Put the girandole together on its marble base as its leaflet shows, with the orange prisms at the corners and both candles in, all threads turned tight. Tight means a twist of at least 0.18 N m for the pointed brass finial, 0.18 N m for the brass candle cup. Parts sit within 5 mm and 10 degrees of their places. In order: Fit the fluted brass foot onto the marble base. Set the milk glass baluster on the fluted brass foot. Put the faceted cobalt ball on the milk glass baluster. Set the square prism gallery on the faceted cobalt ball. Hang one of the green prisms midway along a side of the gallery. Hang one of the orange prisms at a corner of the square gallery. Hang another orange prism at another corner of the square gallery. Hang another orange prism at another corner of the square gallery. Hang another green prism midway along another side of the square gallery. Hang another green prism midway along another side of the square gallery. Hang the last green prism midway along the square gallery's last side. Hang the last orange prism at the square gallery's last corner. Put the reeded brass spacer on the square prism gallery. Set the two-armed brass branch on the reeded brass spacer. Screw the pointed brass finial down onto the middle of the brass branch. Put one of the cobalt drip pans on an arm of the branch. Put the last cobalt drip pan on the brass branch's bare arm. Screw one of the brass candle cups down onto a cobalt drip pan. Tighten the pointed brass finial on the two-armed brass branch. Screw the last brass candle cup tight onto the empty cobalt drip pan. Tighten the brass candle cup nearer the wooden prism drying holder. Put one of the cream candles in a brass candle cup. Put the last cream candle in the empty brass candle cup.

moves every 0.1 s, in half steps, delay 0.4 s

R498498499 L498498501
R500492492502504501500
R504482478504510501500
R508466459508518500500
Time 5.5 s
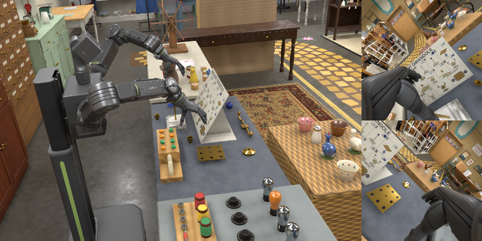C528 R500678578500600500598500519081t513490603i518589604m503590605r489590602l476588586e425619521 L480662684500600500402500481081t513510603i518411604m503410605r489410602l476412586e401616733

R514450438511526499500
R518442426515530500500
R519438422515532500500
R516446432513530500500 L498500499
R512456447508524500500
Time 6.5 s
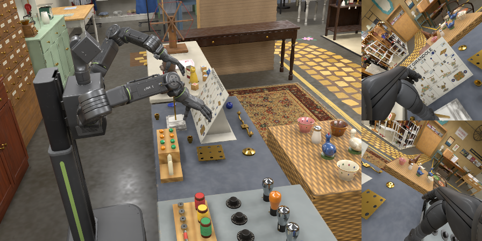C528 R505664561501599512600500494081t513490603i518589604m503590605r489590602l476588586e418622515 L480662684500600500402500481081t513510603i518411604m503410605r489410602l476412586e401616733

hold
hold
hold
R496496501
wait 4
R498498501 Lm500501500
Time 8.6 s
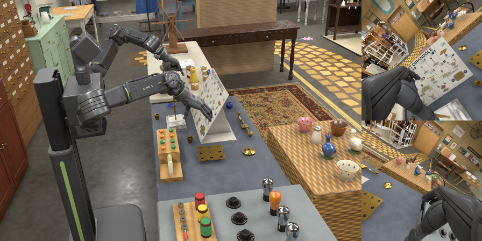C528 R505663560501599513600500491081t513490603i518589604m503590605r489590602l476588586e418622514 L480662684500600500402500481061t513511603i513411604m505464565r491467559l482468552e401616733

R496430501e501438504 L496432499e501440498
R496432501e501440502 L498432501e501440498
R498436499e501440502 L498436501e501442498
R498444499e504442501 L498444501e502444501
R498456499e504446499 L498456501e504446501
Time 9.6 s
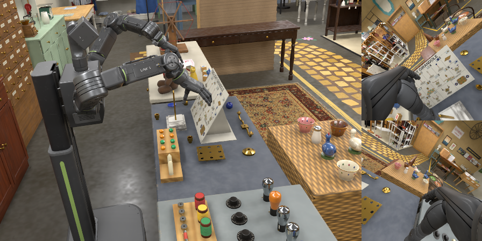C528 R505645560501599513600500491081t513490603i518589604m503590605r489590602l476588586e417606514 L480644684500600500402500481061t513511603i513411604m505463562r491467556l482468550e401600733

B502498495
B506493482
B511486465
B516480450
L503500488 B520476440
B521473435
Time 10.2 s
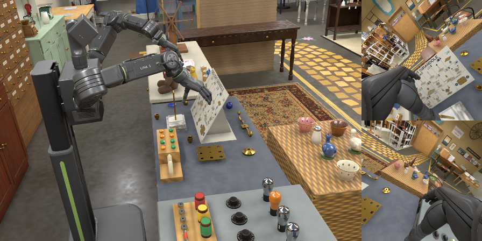C528 R505644559501599513600500491081t513490603i518589604m503590605r489590602l476588586e417604514 L480644684500600500402500482061t513511603i513411604m505463562r491467556l482468550e402598732

B520473435
B519476440
B516481450
B511486465
B505493482
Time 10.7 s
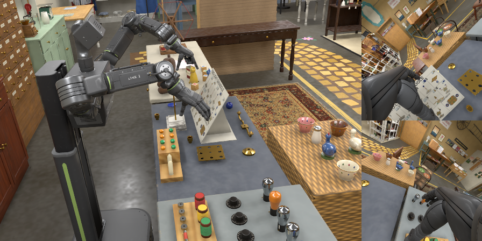C528 R501644524503599512596500472081t513490603i518589604m503590605r489590602l476588586e406604496 L500644651500600500400500500061t513511603i513411604m505463562r491467556l482468550e432598714

hold
hold
hold
hold
hold
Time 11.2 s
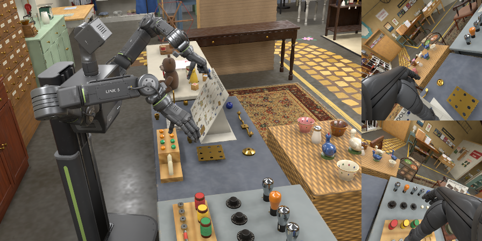C528 R492645495506599512590500457081t513490603i518589604m503590605r489590602l476588586e394604484 L511644620500600501401500516061t513511603i513411604m505463562r491467556l482468550e454598694

hold
hold
hold
hold
hold
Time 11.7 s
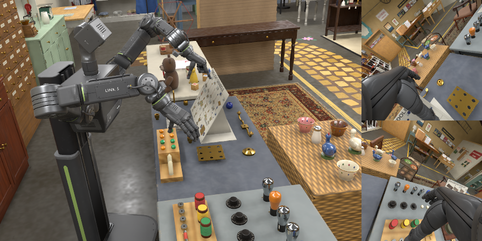C528 R491644496505599512590500457081t513490603i518589604m503590605r489590602l476588586e394604484 L511644622500600500401500516061t513511603i513411604m505463562r491467556l482468550e454598694

hold
L511518499498494501500t500496501i500504501
L525540499494490500500t500495501i500505501
L544570499489482501500
L561594497485476502500t500495501i500504501r500500499
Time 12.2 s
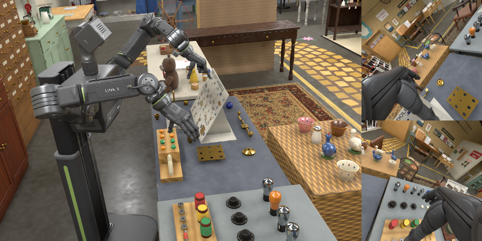C528 R492644496505599512590500457081t513490603i518589604m503590605r489590602l476588586e394604484 L511644621500600500401500516061t513511603i513411604m505463562r491467556l482468550e454598694

L573610494481470501500t500498500i500501500
L579620494480466498500e562562475
L581624493478466498500
L581626495478466496500
L581628495478466496500
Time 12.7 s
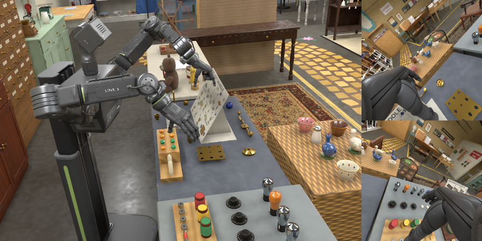C528 R491644496506599512590500457081t513490603i518589604m503590605r489590602l476588586e394604484 L518655621499600494400499506052t513504605i513417605m505463562r491467556l482468550e459601692

L581628495479466494500
L581628493479466494500
L581628493479464492500
L579628492479464492500
L579628494480464490500
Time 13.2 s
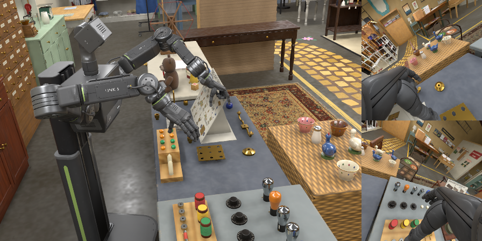C528 R492644496506599512590500457081t513490603i518589604m503590605r489590602l476588586e394604484 L535679619502598481401499483051t513504604i513417605m505463562r492467555l482468550e471614687

L579628492480466490500
L579626492481466488500
L575622493483466489500
L566614495485468487500
L547596497488476490500
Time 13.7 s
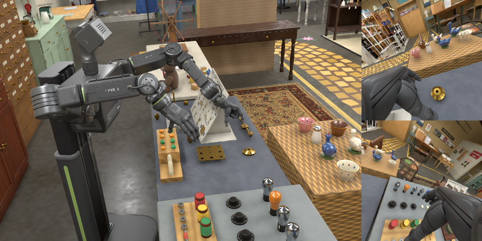C528 R492644496506599512590500457081t513490603i518589604m503590605r489590602l476588586e394604484 L552705616512594469408499461051t513504604i513417605m505463562r492467555l482468550e480632677

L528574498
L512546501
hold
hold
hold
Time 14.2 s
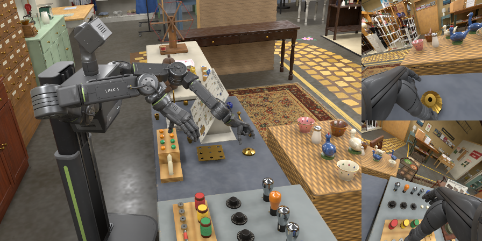C528 R492644496506599512590500457081t513490603i518589604m503590605r489590602l476588586e394604484 L566727615524590463418499443051t513504604i513417605m505463562r492467555l482468550e484653663

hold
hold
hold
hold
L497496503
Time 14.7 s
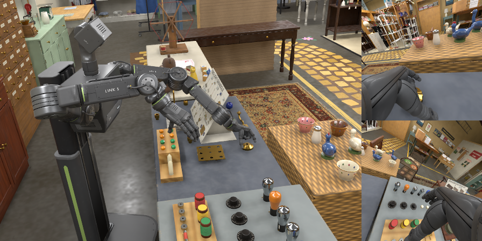C528 R491644496506599512590500457081t513490603i518589604m503590605r489590602l476588586e394604484 L567731615526589463419500442051t513504604i513417605m505463562r492467555l482468550e484658660

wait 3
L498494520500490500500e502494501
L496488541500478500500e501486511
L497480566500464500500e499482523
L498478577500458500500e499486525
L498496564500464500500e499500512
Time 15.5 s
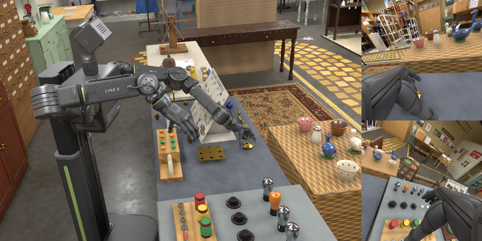C528 R492644496506599512590500457081t513490603i518589604m503590605r489590602l476588586e394604484 L567731615526589463419500442051t513504604i513417605m505463562r492467555l482468550e484658660

L498514543500476500500e498512499
L498518522
L497512510
hold
hold
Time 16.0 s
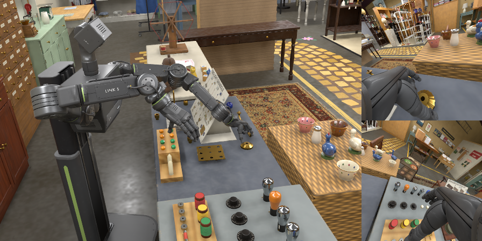C528 R491644496506599512590500457081t513490603i518589604m503590605r489590602l476588586e394604484 L567729626533589469432500426051t513504604i513417605m505463562r492467555l482468550e484655664

hold
L498514501
L498528499
L498542499
L498548499
L498546501
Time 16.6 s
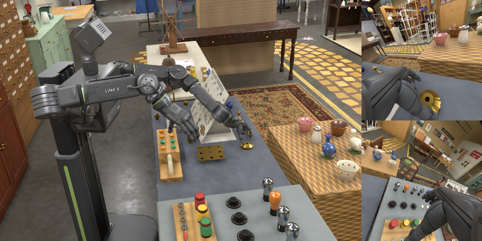C528 R492644496506599512590500457081t513490603i518589604m503590605r489590602l476588586e394604484 L567731628535589471436500423051t513504604i513417605m505463562r492467555l482468550e483657664

L496540501
L498524501
hold
L498504501
hold
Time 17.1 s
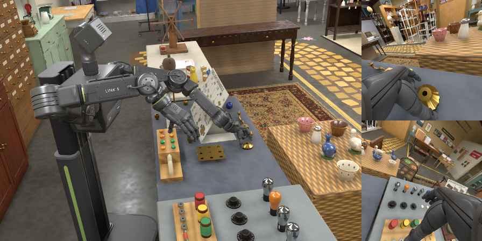C528 R492644496505599512590500457081t513490603i518589604m503590605r489590602l476588586e394604484 L567738628534589471436500423051t513504604i513417605m505463562r492467555l482468550e483662660

Lt499499500
Li499501501
hold
L498502499t498499500
L498500499t498499501
hold
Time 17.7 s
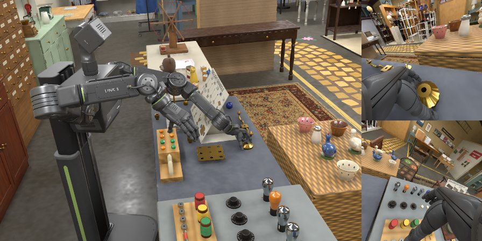C528 R491644496506599512590500457081t513490603i518589604m503590605r489590602l476588586e394604484 L567741628535589471436500423052t514504604i513417605m505463562r492467555l482468550e482665659

Li499500499
Lt499496500i500501500
Lt500489501i501508502m501500498r500499498l501499498
Lt500482501i501516503m501500497r500500497
Lt500485501i500513502l501500498
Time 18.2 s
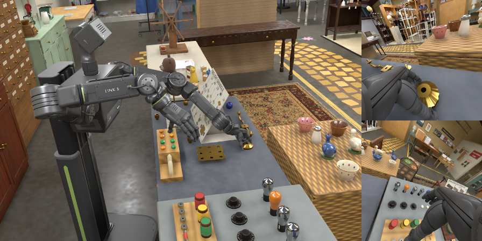C528 R491644496506599512590500457081t513490603i518589604m503590605r489590602l476588586e394604484 L567741628535589471436500423051t513504605i512418606m505463562r492467555l482468550e482665659

Lt499487500i500510501m500500497r500500498l500500498
Lt500479499i501516500m500500497r500500498l500500498
Lr500500498
Lm500500497r500500498l501500498
Li500514500r500500498
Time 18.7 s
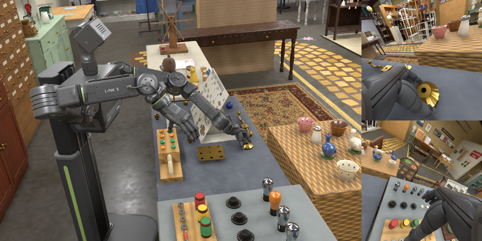C528 R491644496506599512590500457081t513490603i518589604m503590605r489590602l476588586e394604484 L567741628535589471436500423041t514497606i513424607m506463560r492466553l482467549e482664659

Lm500500497r500500498l500499498
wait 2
L498480501t500478499m500499499r500499499l500499499
L498456501e508466515
L499420502e510442528
L497392503e509426538
L495368503r500499499l500500499e508418542
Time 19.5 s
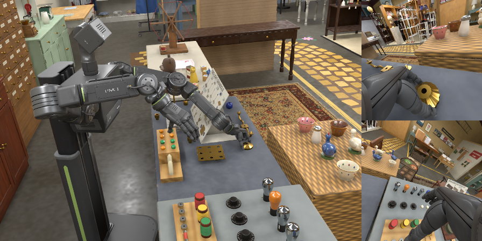C528 R491644496506599512590500457081t513490603i518589604m503590605r489590602l476588586e394604484 L567741628535589471436500423040t514498605i514427608m506463554r492467549l482466544e482665659

L495358503e505414539
L498352501e499416537
L498350501e495418532
L496348501500502500500r499499499e491420529
L489348501500506500500e486420531
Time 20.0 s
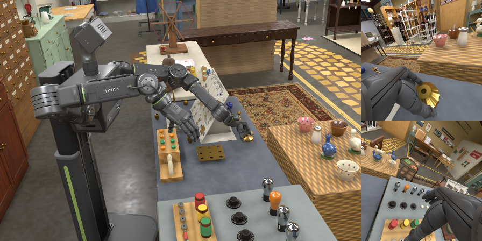C528 R492644496506599512590500457081t513490603i518589604m503590605r489590602l476588586e393604484 L567727628535589471436500423041t513498605i513427608m506462553r492466548l482465543e484654665

L475352501500514500500e478424546
L458358502500526500500e469428562
L432376503500542500500e458438584
L410398502499558502500e445450602
L391430503499570502500e435468612
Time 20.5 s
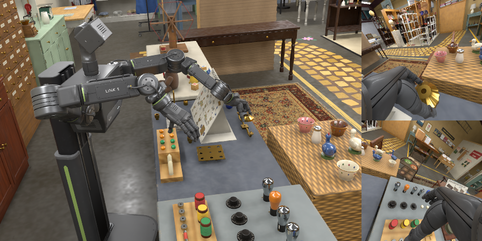C528 R492644496505599512590500457081t513490603i518589604m503590605r489590602l476588586e394604484 L567701628535589471436500423041t513498605i513427608m506462553r491464547l482465543e483637672

L380456504499576502500
L374478502500578500500t502478499
L375490500498580499500
L385506499498574499500
L402522500498564501500
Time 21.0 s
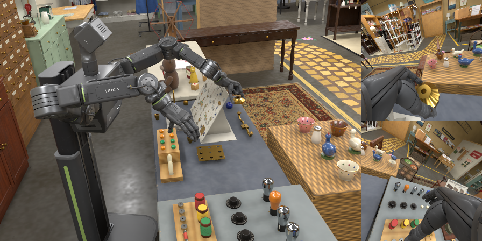C528 R492644496505599512590500457081t513490603i518589604m503590605r489590602l476588586e394604484 L554675628525589463417500445040t513498605i513427608m506462553r491464547l481465543e474625689

L431536500499544502500e468520538
L458542500499526502500
L480532498
hold
hold
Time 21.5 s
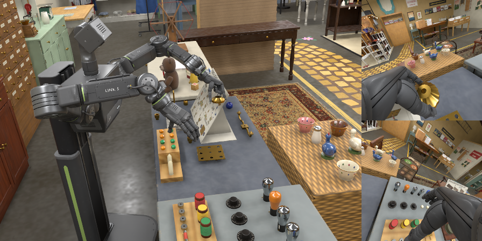C528 R491644496505599512590500457081t513490603i518589604m503590605r489590602l476588586e394604484 L530674627504589455400501492040t514497605i513427608m506462553r491464547l481465543e461628707

hold
hold
hold
hold
L498498501 B498506500
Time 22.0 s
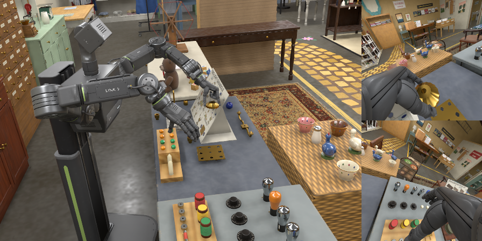C528 R492644496505599512590500457081t513490603i518589604m503590605r489590602l476588586e394604484 L525680627499589455400500503040t514497605i513427608m506462553r491464547l481465543e459630709

B496516500
B493528499
B489538499
B486547500
B485554500
B484560499
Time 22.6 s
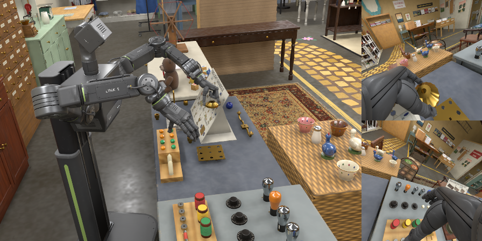C528 R491645499506599512590500457081t513490603i518589604m503590605r489590602l476588586e393604487 L525680630498589455400500503040t514497605i513427608m506462553r491464547l481465543e459630713

B483562499
B483562500
B483561500
B484557499
B486551499
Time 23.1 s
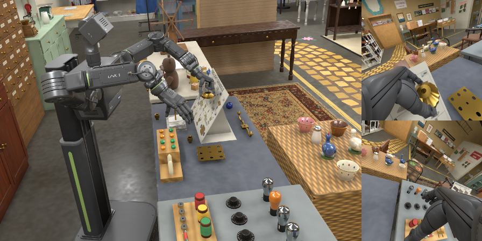C528 R488644530506599512590500457081t513490603i518589604m503590605r489590602l476588586e390604514 L522680660498589455400500503040t514497605i513427608m506462553r491464547l481465543e456631740

B489543499
B491533500
B494522500
B497511500
hold
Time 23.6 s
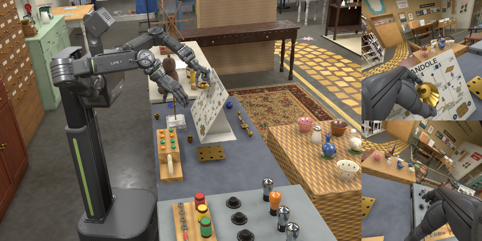C528 R484644562506599511590500457081t513490603i518589604m503590605r489590602l476588586e387604546 L519680693498589454400500504040t514497605i513427608m506462553r491464547l481465543e453630772

hold
hold
hold
hold
hold
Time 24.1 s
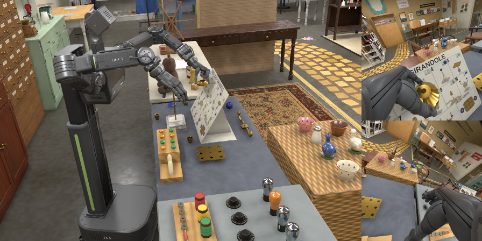C528 R484644569506599511590500457081t513490603i518589604m503590605r489590602l476588586e386604557 L518680700498589455400500504040t514497605i513427608m506462553r491464547l481465543e452630783

hold
hold
L481498501500512500500
L460496501500524500500
L433496501500542500500
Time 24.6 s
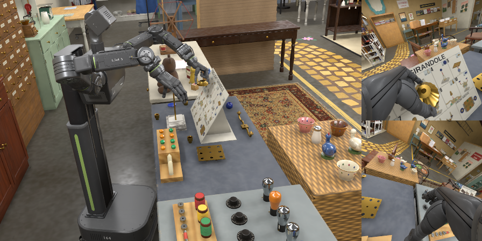C528 R483644570506599511590500457081t513490603i518589604m503590605r489590602l476588586e386604557 L518680700498589455400500504040t514497605i513426608m506462553r491464547l481465543e452630783

L410494500500556500500
L396494500500568500500
L385494499498576499500
L382494498498578499500
L380494498498580499500
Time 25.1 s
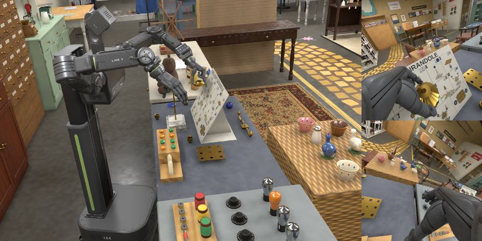C528 R484644569506599512590500457081t513490603i518589604m503590605r489590602l476588586e386604557 L511680700492589456402500518040t514497605i513426608m506462553r491464547l481465543e450631785

L386496497498576501500
L397502496498568501500e487510509
L425518499499550502500t500481496i501517495e494504505
L454530499t500470490i503530487
L477528499t498501500i501514497m500501509r501502509l501502507
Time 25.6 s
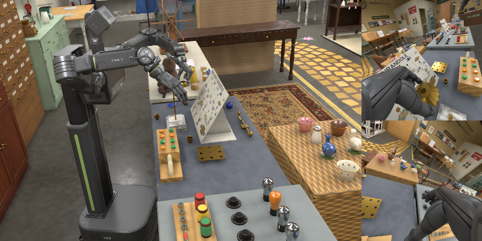C528 R483644569506599512590500457081t513490603i518589604m503590605r489590602l476588586e386604557 L489680700472590465422500563035t514494606i513429608m506462553r491464547l481465543e441635792

Lt498506503i498500502
Lt499504503i498499502r500501507
L498502501500502500500i500501500
Lt500494500l500500501
Lt500493499
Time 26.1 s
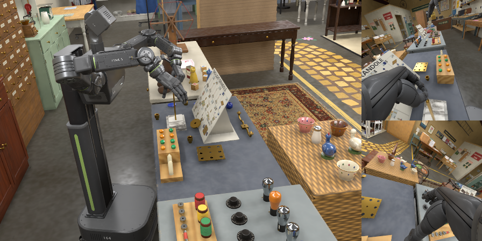C528 R484644569506599512590500457081t513490603i518589604m503590605r489590602l476588586e386604557 L477684700463589474441500581000t513468603i515457605m506464558r492466551l482467546e440637793

L498498499t500494498i500505498
L498498501t501486494i502514494m500500498r500500498l500500498
Lt502486494i503515493m500500497l501500498
L498500501t501496498i501505498r500500497
Ri499500500m500490501r500495501l500499500 Lt501498499i501504499m500500497l501500498
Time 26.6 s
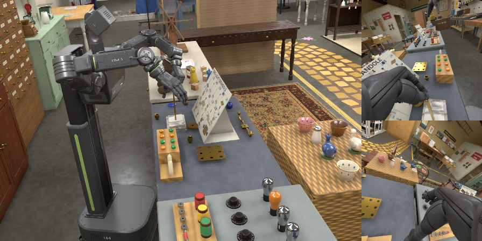C528 R483644569506599512590500457081t513490603i518589604m503590605r489590602l476588586e386604557 L477684700463589474442500582000t513467605i515457605m506463562r491466555l482467550e440637793

Ri497500500m500463490r500472498l501485506 Li501503499m500500497r500500498l500500498
Ri496500500m501451470r501448478l504459500 Lr500500498
Ri496500500m502463462r502453460l506447479 Lr500499498l500499499
Rm502483470r501474458l504463462 Lt501495499r500499499
Rr500494476l501486466 Lm500500501
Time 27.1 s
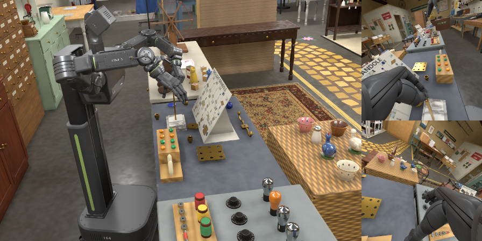C528 R483644569506599512590500457081t513490603i517589604m503584606r489587603l477586586e386604557 L477684700463589474442500582000t512467604i514458605m506463558r492466552l483467547e440637793

Rm500498494r500499493l501499484 Li500501500r500500501l500500501
Rm500499496r500500498 Lt501495499i500499500m500500502
Ri500499500r501500497l501500497 Lr500500501
R491508503498492501500t500505501i500495501m500500499 L498484499t500501500i499495501m500500502r500500501l500500501
R481524509495480503500 L498462499t500517502i498478504m500500502r500500502l500500501
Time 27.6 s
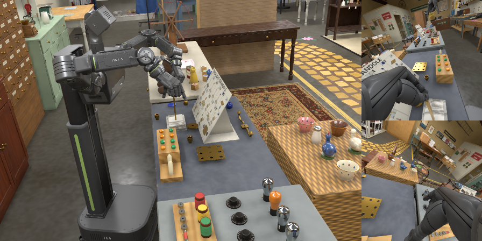C528 R483644569506599512590500457060t513489603i513588604m505537566r491534559l481532554e386604557 L477684700463589474442500582000t512468605i515460604m506463557r492465551l482466546e440637793

R466546515489464503500t500505501 L495436496502508494500t500533501i498466503m500500503r500501503l501501502
R451568519484448504500t500505501i500501500 L492416491505522485500t501534499i499465500m500500503l501501502
R439586524480436504500t500511502i500495501m500500498r500500498l500500498 L486420485507538475500i500474497r500500502l500501502
R432596526478428504500t500502500i500503499m500500499r500500499l500501500 L483438480508550467500r500500501
R433596528479428502500t500506501i500497501m500500499r500500499l500500499 L482458478506554464500l500500501
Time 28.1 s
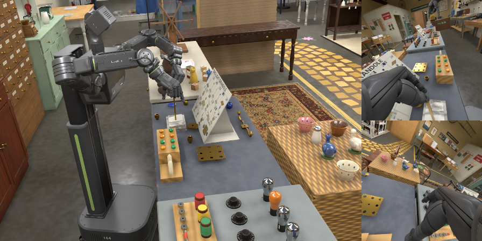C528 R482646570504599510592500462052t513494604i513580607m505536563r492533556l482532550e385605556 L477681700463589474442500582007t512476606i514449607m506463560r492466553l482466547e440637793

R441586530481434501500t500511501i500491501m500500497r500500498l500500498e491728468 L481472480504552466500t500501500i500495499e523476480
R447578532484438499500t500498499i500503499m500500501r500500501l500500501e507740490 L482478482501548469500
R449580533482438497500t500492498i500507498l500500501e499710512 L482480482497550468500t500499500i499498499
R440588534480434496500e469654526 L482478482494556463500
R444592548479430494500e455596526 L478476483491560460500
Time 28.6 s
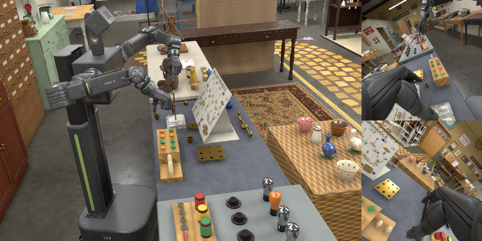C528 R470663574501600497600499505043t513502606i513578607m505536561r492533555l482533549e377626548 L475669697475596487467504594051t513505604i513420607m506463562r492466555l482468550e443632790

R456592570479426492500t500498500 L476474482487562459500
R480584596484428491500 L478474483482564461500
R504572614488434490500e528468490 L480476484480564463500
R522560623492442491500e565492492 L484478485477562466500
R531550626495450494500 L484478485472562469500
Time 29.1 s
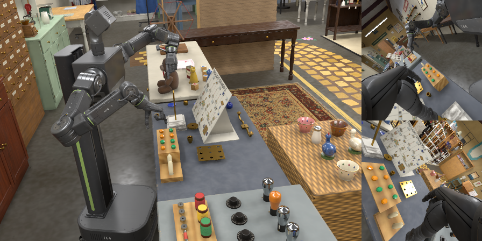C528 R460680581509599486587499549051t513496604i513583605m505536562r492533555l482533550e374665549 L472664693496599490506510599051t513504604i512418605m506463562r492466555l482468550e446629788

R541540629497454495500e617584528 L482478484471560472500
R551532636497456495500e636582540 L482480484468558474500
R558526640498458493500e645560547 L485482487471552479500
R560522641498462493500e645536552 L488486490475542484500
R561522639499464496500e640522556 L492488493482530490500
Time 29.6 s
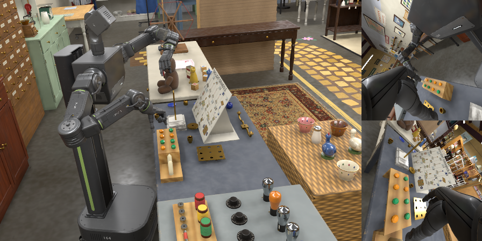C528 R463694603520597484560500580051t513496604i513583605m505536562r492533556l482533550e380667550 L469660689513595473550517585051t513504604i512417605m506463562r492466555l482468550e448631786

R561520637499466496500e636510563 L495494496489518495500
R561520637499466496500e628512576 L496496499
R562522635499466496500e618516587
R562522635499466496500
R564522636499466496500
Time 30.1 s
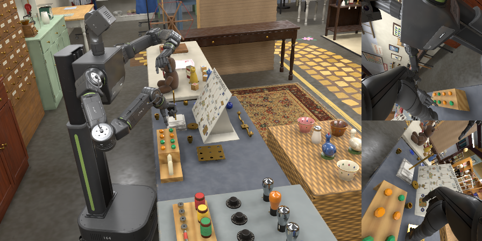C528 R475700631527596489536500593051t513496604i513583605m505536562r492533556l482533550e407679559 L467656686513588454575522562051t513504604i512417605m506463562r492466555l482468550e450634785

R564522636500468494500
R563526633502468494500
R557536623502470494500
R550554607501474496500
R538572582501480496500
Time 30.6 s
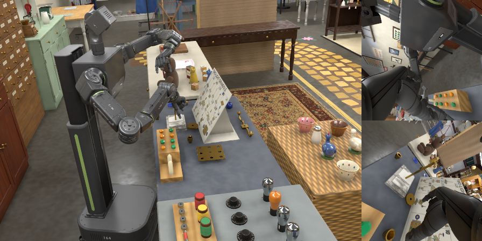C528 R487704658531595496513501599051t513496604i513583605m505536562r492533556l482533550e431682576 L467656686512587452577522560051t513504604i512417605m506463562r492466555l482468550e451635785

R527586558501486498500
R517588534501492498500
R509580517
R505560506
R499536502
